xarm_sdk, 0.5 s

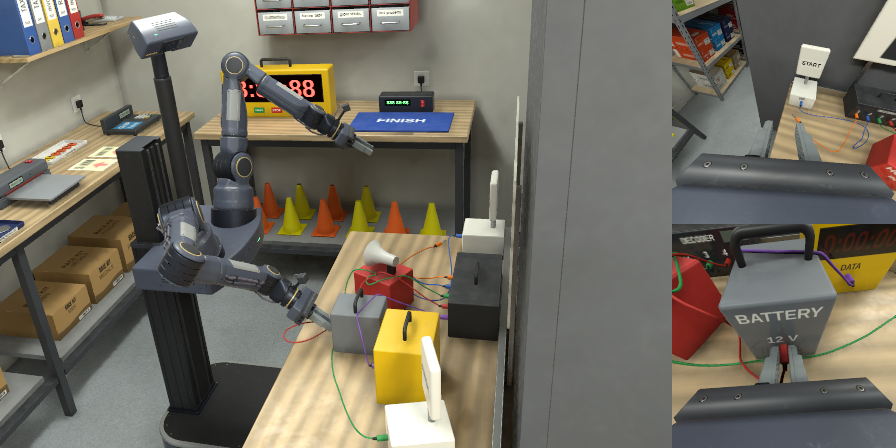R 511 -273 854, 80 -1 -60, -1 -100 0, 13. L 507 362 1147, 81 14 -57, 17 -99 0, 32. Base. Camera 1004 -1770 1957, -26 86 -45, 97 25 -8
right.set_servo_cartesian([510.9, -273.4, 853.8, -179.8, -53.1, -0.6])
right.set_gripper_position(98)
left.set_servo_cartesian([506.9, 362.3, 1147.0, 179.6, -55.2, 10.2])
left.set_gripper_position(245)
base.move(0.0, 0.0, 0.0)

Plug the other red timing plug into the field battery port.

right.set_servo_cartesian([517.7, -272.9, 852.6, -179.8, -53.5, -0.6])
right.set_gripper_position(1)
left.set_servo_cartesian([506.1, 362.3, 1147.6, 179.5, -55.2, 10.3])
base.move(-0.1, 0.0, -0.1)
